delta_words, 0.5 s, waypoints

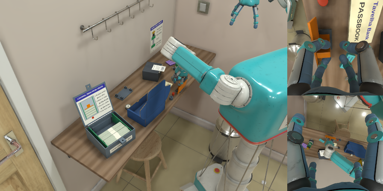R 463 475 1067, 0 100 0, -90 0 -44, 126, tips 0 -73 123, 72 0 123, 0 72 123, -72 0 123. L 218 950 1206, -15 98 10, -97 -13 -19, 28, tips 0 20 123, 21 0 123, 0 -21 123, -21 0 123. Base. Camera 1011, 0 66 75, 100 0 0

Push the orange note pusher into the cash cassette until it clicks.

R right 0 tipaway 0 L right 1 down 1 tipaway 0 close 14t500491500i496500500m500504500r509500500 B500500500
